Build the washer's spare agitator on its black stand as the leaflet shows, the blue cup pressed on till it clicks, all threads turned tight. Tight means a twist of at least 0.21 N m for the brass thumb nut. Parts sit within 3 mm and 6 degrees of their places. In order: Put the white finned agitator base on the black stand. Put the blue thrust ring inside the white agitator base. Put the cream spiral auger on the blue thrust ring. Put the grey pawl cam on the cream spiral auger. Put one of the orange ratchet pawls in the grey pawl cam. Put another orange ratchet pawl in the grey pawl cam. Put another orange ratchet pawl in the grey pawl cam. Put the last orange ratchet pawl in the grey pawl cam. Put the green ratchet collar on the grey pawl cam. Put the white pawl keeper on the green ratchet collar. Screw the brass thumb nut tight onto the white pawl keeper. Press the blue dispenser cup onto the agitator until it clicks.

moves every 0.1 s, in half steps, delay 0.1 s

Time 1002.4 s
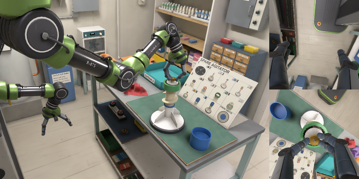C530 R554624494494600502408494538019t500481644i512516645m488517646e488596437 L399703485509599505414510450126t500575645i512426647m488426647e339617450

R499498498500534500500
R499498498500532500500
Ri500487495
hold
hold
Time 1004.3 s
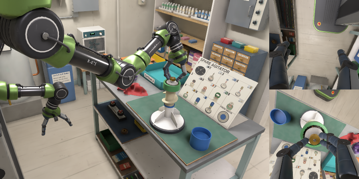C530 R554624494494600503415493552032t500476644i512523646m488524646e489593439 L399703485509599505414510450126t500575645i512426647m488426647e339617450

R503460487502498499500t500489501i500511500m500510500
R510442475502494499500t500485501i500515501m500514500
R524446442502484495500t500477500i500523500m500523500
R537468409500476491500t500473500i500527500m500527500
R538504386497466486500t500480500m500520500
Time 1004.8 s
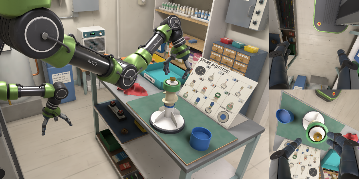C530 R556616489496600504412494548077t500453646i512546647m488546647e490593438 L399703485509599505414510450126t500575645i512426647m488426647e339617450

R534532379494462485500
R527556383490460485500
R525572391486458485500i500502500
R534588413482458487500
R544602437479460490500
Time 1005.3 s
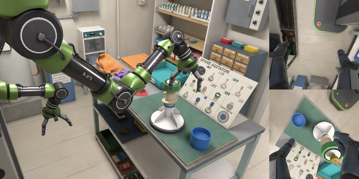C530 R564625466505600498403505523108t500437646i512562647m488562647e486608422 L399703485509599505414510450126t500575645i512426647m488426647e339617450

R557610457477460494500
R564614467476462497500
R565616473476460501500
R565614473475462504500
R563612474476462506500
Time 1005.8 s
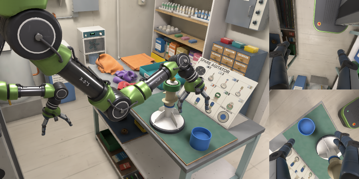C530 R577650457510598482401508491109t500437646i512563647m488562647e486612415 L399703485509599505414510450126t500575645i512426647m488426647e339617450

R561608475477462507500
R553592480481466507500
R541574483485474506500
R526546489491484505500
hold
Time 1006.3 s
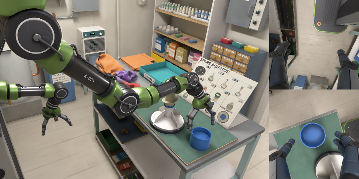C530 R587668453509595471405500469109t500437646i512563647m488562647e493607416 L399703485509599505414510450126t500575645i512426647m488426647e339617450

hold
hold
hold
hold
R502520499
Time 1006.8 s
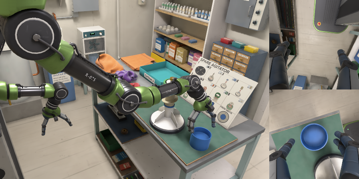C530 R588669453509595471405500468109t500437646i512563647m488562647e494606416 L399703485509599505414510450126t500575645i512426647m488426647e339617450

R502542499
R501558497
R499558498501498497500
R499552498
R499544498
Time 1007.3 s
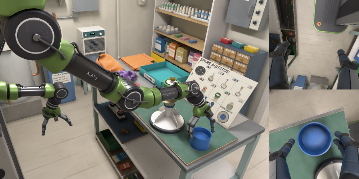C530 R589678453510595471405500468109t500437646i512563647m488562647e496604417 L399703485509599505414510450126t500575645i512426647m488426647e339617450

R499528498
R497514499
hold
Rt500503500i500496500m500497500
Rt500511500i500488500m500489500
